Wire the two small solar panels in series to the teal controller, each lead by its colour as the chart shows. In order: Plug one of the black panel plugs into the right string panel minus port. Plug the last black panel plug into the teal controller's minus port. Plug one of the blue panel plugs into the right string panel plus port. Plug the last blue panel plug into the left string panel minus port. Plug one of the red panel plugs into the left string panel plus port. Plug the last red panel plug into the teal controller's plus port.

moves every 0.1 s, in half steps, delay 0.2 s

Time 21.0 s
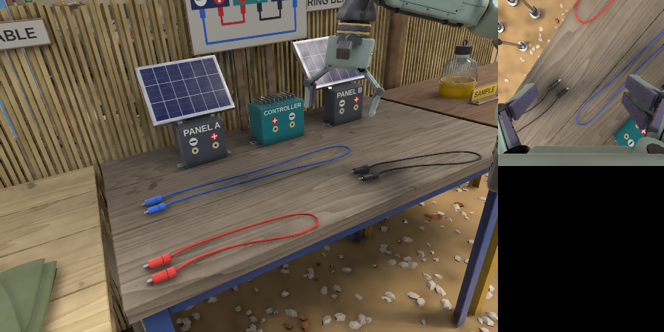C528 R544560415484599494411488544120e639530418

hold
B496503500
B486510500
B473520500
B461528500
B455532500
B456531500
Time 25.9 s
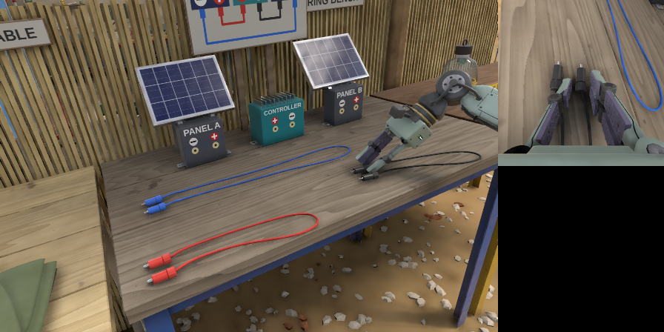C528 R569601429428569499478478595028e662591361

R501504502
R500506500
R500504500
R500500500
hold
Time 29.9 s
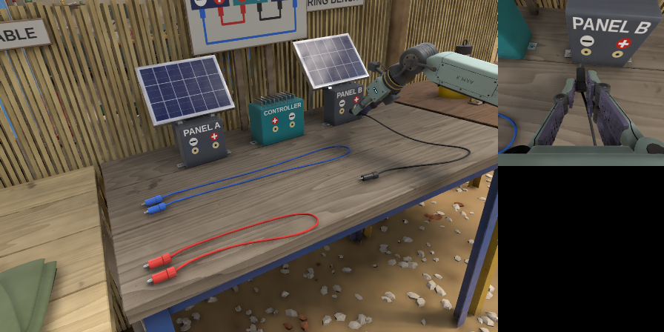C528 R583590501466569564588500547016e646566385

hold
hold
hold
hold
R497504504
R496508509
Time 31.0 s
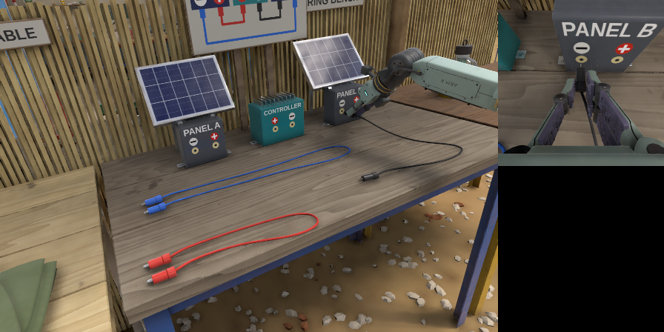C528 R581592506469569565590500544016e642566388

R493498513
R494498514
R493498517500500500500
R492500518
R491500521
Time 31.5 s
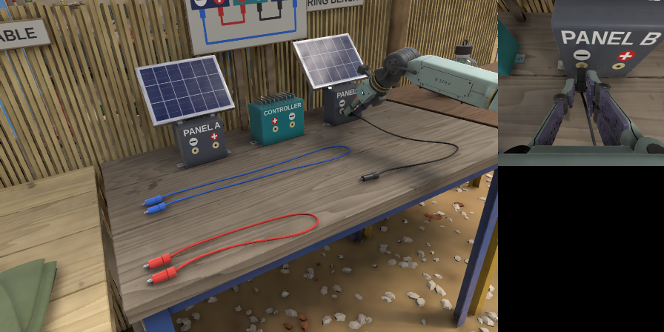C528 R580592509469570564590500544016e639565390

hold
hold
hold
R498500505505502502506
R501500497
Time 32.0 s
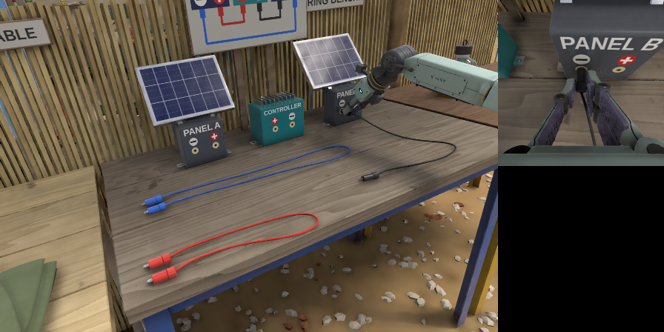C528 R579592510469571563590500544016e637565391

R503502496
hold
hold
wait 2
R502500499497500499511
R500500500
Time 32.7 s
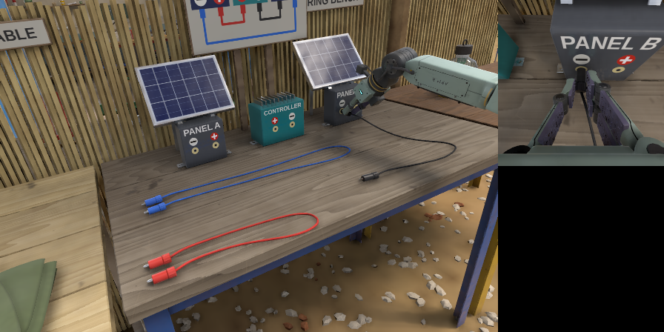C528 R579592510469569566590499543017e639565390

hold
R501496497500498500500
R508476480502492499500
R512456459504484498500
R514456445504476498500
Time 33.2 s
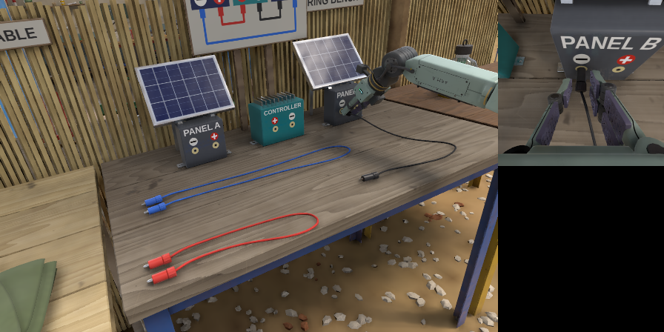C528 R580590508468569564589499545028e640565389

R512470437504470498500
R508488426504464498500
R507496412505460497500
R506500406505460497500
R505500404505460497500
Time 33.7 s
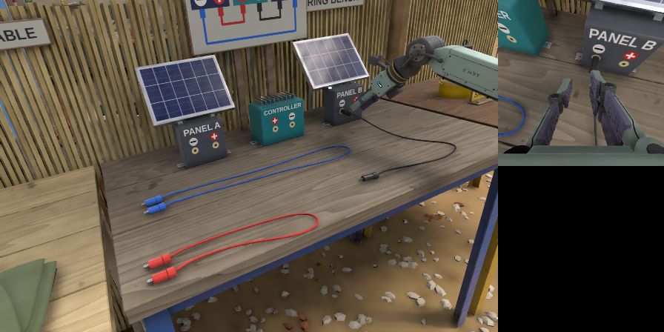C528 R583583490453568557574495567028e653567379

R506502401505458497500
R506500401505458497500
R508502400504458495500
R506500401504458495500
R507502399505458497500
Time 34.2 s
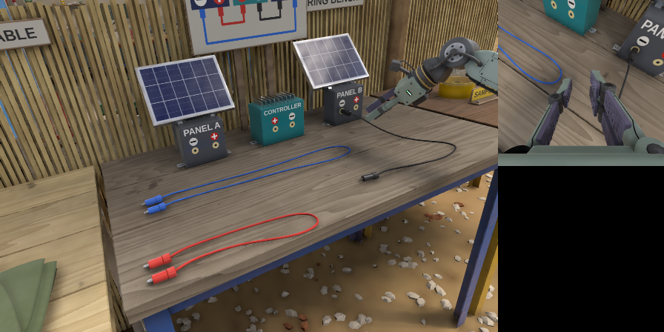C528 R585583465438567542546488588028e663575366

R505500400504458498500
R507500403503458496500
R506502406504458495500
R505504420505458497500
R501506434504460498500
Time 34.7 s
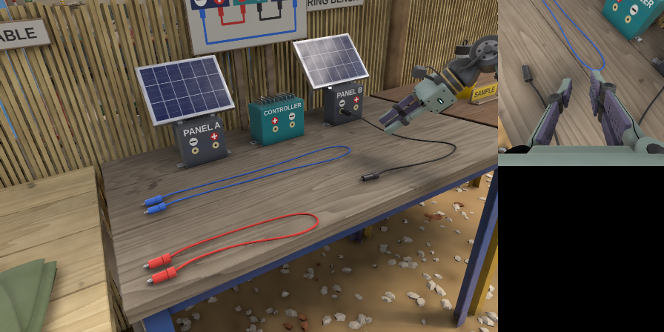C528 R586583440429567521511482598028e668581355

R497512438503464496500
R493518436503468496500
R484528449504476498500
R480534467502482499500
R485524485
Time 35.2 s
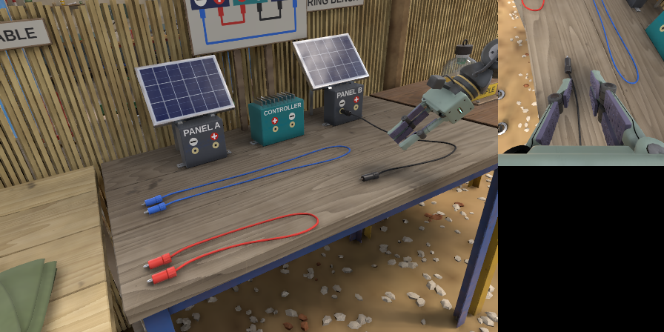C528 R585587424427569503482478596028e668586352

R493510495
hold
R500500500
R498502501
R482512496
R463526490500502500500
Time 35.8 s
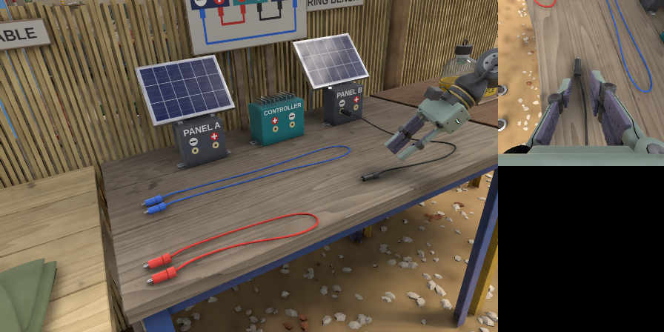C528 R583590422427569500478478595028e667589352

R450538488500504500500
R451544490502506499500
R463542495
R477534499
R489520501
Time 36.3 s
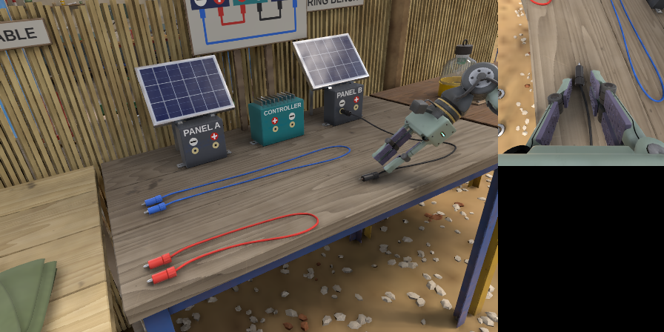C528 R573598420428569502481477596028e665594352

R496508500
hold
hold
R500500500500500500472
hold
hold
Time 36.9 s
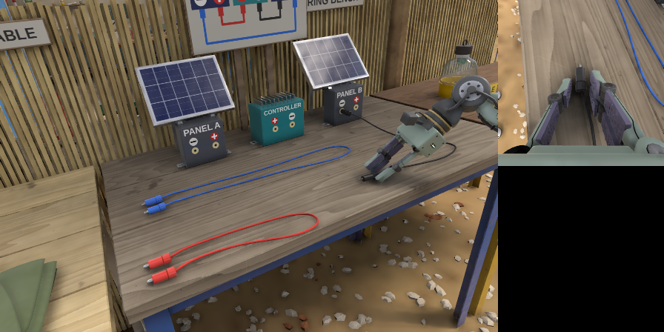C528 R571602420428569502481477596028e665596352

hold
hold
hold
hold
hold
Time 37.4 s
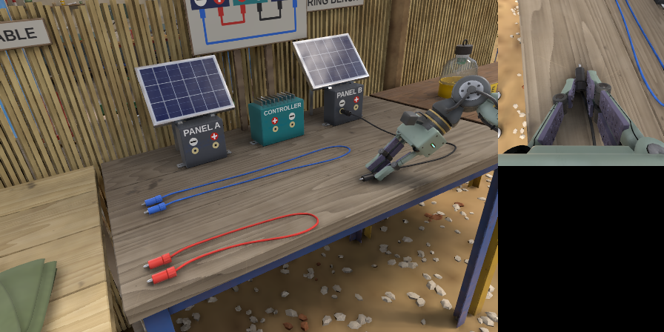C528 R571602420428569502481477596017e665596352

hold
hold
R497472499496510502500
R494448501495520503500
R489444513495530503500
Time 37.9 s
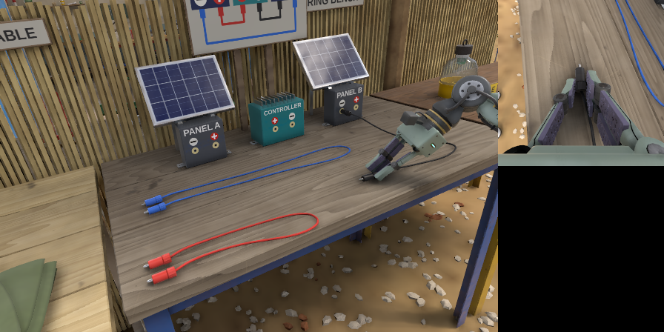C528 R571602420428569503482477596017e665595352

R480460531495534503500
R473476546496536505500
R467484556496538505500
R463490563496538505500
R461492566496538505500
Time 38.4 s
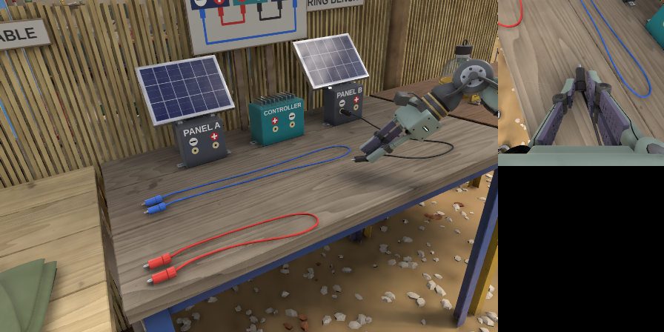C528 R566591427429568519510482598018e665587356

R461492566496538505500
R462490568496540505500
R462490568496540505500e472472549
R462492568495540503500e467476552
R461492566495540503500e461474555
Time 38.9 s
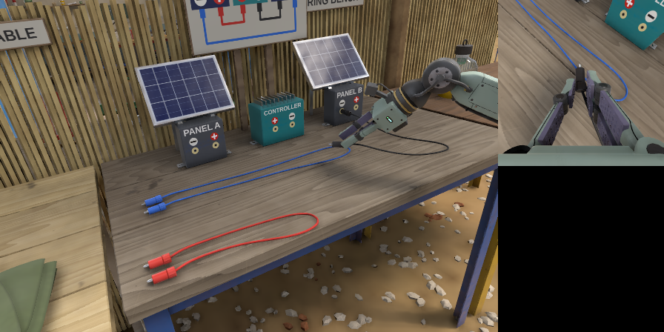C528 R556588444437567539543488590017e660579368

R462492565495540503500e459472554
R469494560496540505500
R474496553496540505500
R475500547496540505500
R474504548496536502500
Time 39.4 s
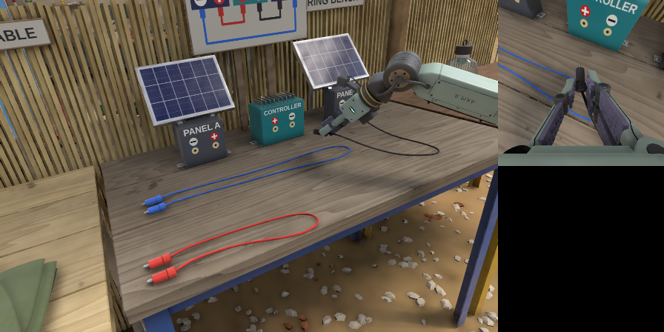C528 R547586460451567555571495570017e649573382

R467512565496534502500
R460520578496530502500
R464526569496526502500
R475524550498520501500
R491514525500512500500
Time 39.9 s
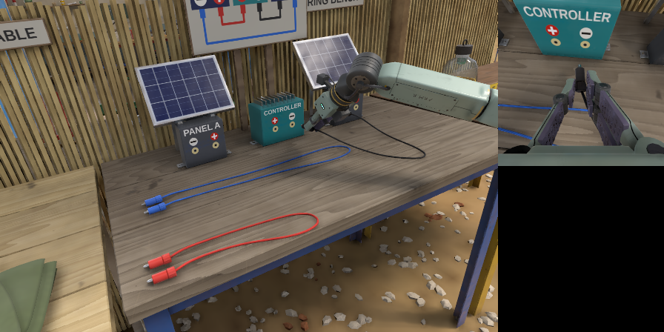C528 R538589476467569564589499546017e633570394

hold
R501500502
hold
hold
R498500508501500502500
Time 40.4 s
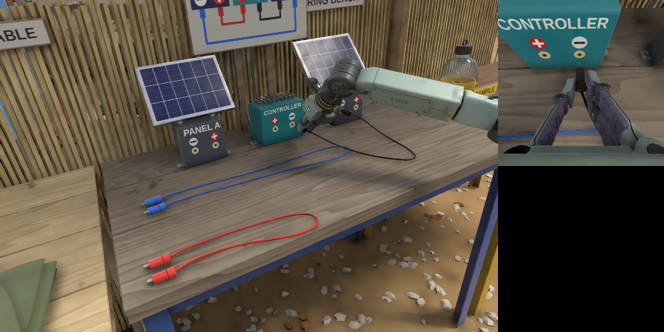C528 R536592481472569566592499540017e629570395

R494500514
R490500519
R489498517
R492498515
R494500514
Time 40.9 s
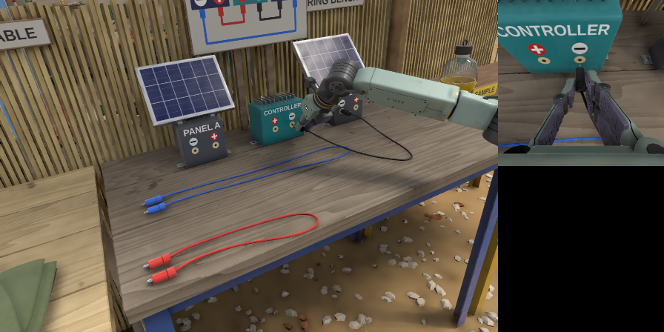C528 R534592484471569566592500540017e627570397

R494500514
R493500517
R491500521
R491502521
R492502520
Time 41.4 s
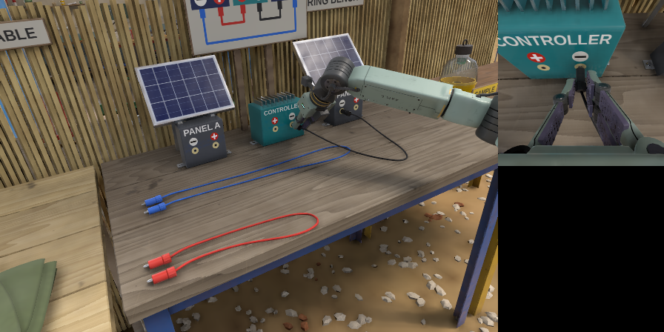C528 R533591487472570565592500540017e624569398

hold
hold
R500500504505502502506
R503500496
hold
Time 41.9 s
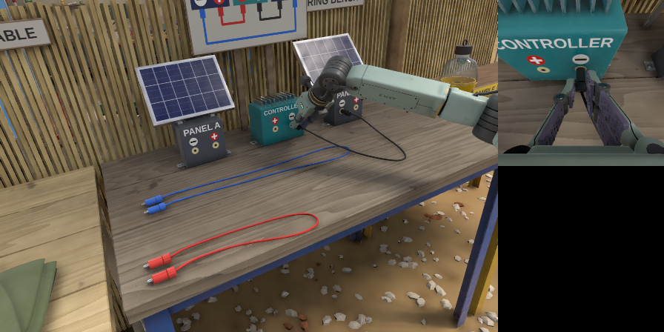C528 R533591488472570566592500540017e623569398

R503500496
hold
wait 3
R504500498498500501511
R502500499
hold
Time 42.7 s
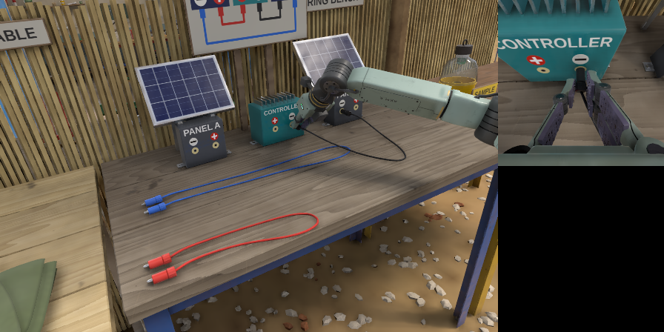C528 R533592488471568567592500539017e624570398

R499496498499498498500
R500476482502492499500
R498454462504484498500
R486454453504476500500
R468472453504468500500
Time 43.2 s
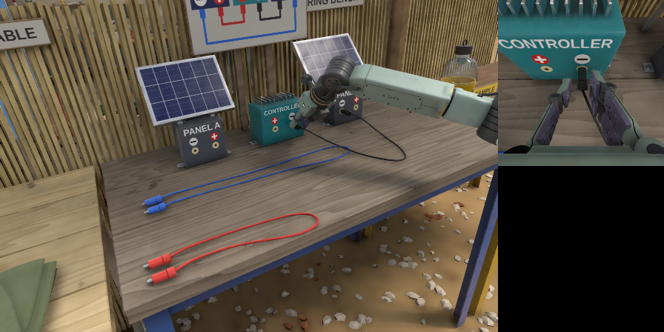C528 R533587484468568566590499544028e627568397

R448490453504464500500
R433496447505462497500
R423498441506460499500
R417500438506460499500
R420502439506460499500
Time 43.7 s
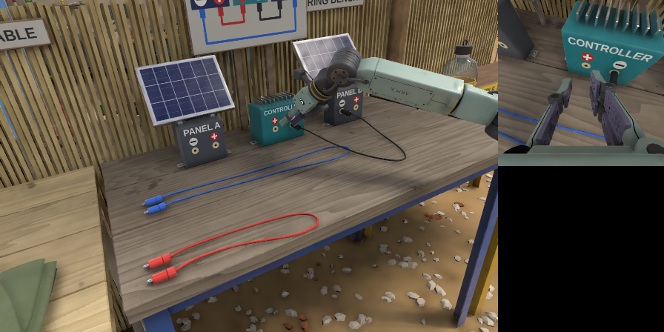C528 R519583470449565556571495570028e627568396

R421500440506460499500
R423500441506460499500
R421500440506460499500
R422500439506460499500
R422498439506460499500
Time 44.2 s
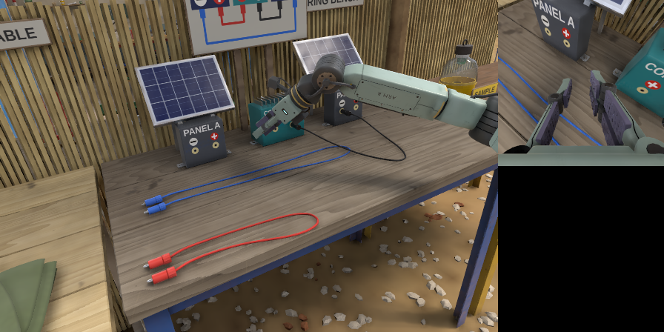C528 R498583455433563539542490590028e620570399

R423500441506462499500
R422500439506462499500
R421500438506460499500
R421498438506460499500
R426500442506460499500
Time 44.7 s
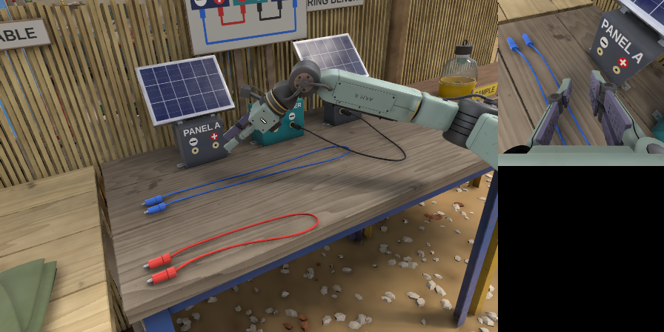C528 R478583439424563517508484598028e607571403

R433502447506460499500
R446502459506460499500
R454504465506462499500
R447512465504470500500
R435520460504476500500
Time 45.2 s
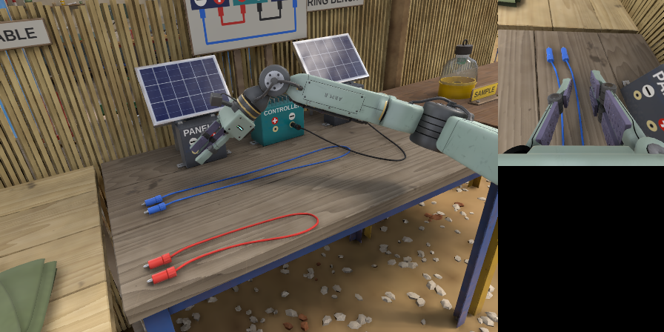C528 R462583427423564493474478594028e591572405

R439530467503482501500
R455532479503486501500
R477522492
hold
R500500500
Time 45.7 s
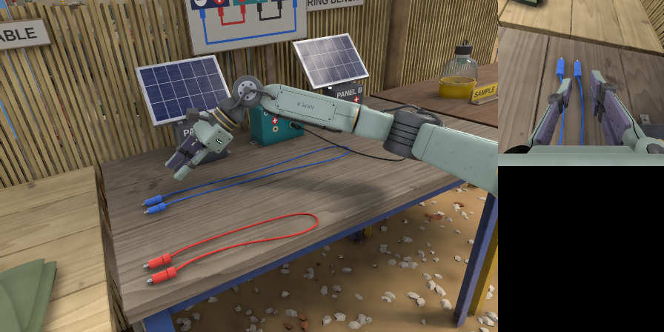C528 R449590420425564483459476588028e579574404

hold
R497502499
R483514493
R465528485500498500500
R452542482499496498500
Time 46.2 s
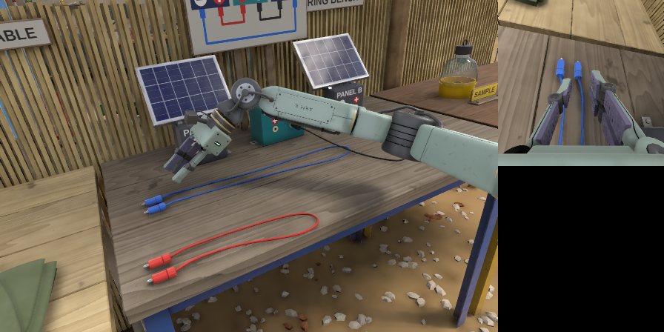C528 R448590419425564483460476588028e578574404

R453546484
R465544489
R477536494
R487520500
hold
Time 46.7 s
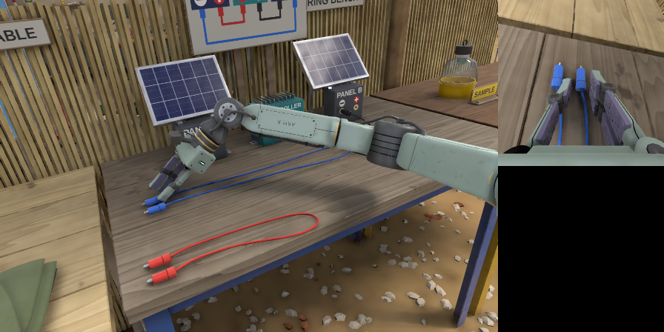C528 R438601416426564481458477588028e569578401

hold
hold
R500500500502500499472
hold
hold
hold
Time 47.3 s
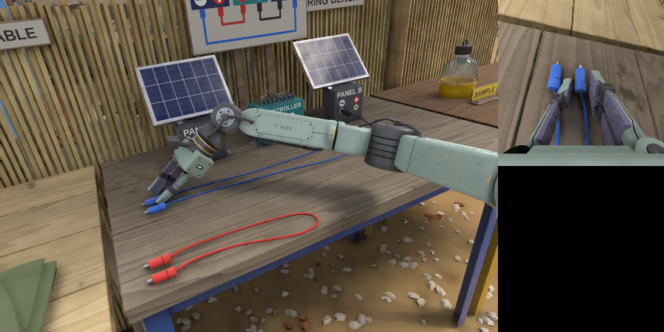C528 R437602416426564482458476588021e568578401

hold
hold
hold
hold
hold
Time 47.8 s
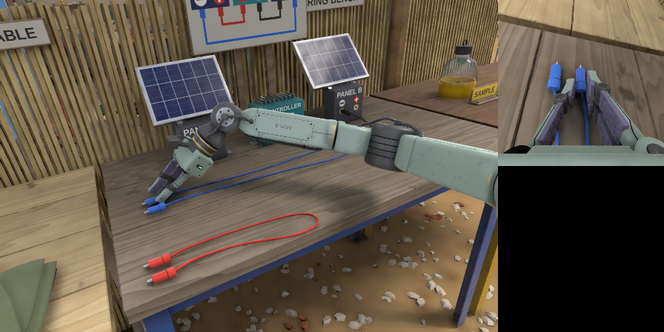C528 R437602416426564482458476588017e568578401

hold
R510474497498504501500
R523448497498510501500
R544442510496518502500
R563462525496522502500
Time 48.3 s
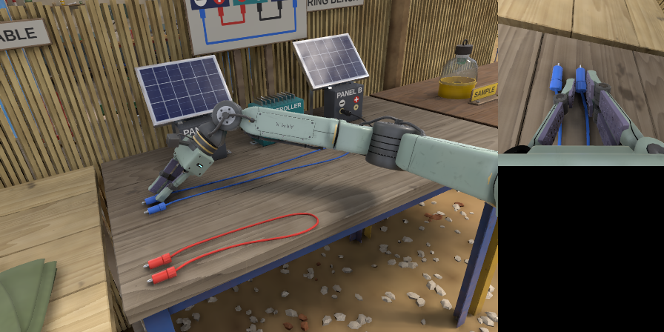C528 R439597415425564484461476589017e571576402

R584482543496524502500
R597490550495526503500
R601494553494526501500e598514497
R601496553496524500500
R603496556496524502500
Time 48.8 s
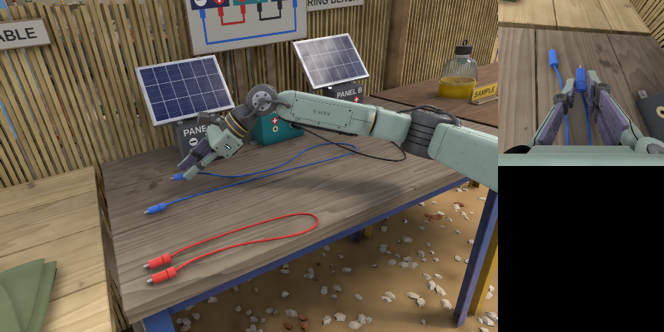C528 R461591425422562499482479596017e594576404

R603496556496526502500
R602496555496526500500
R601494553496524500500
R602494555496526502500
R603494556496526502500
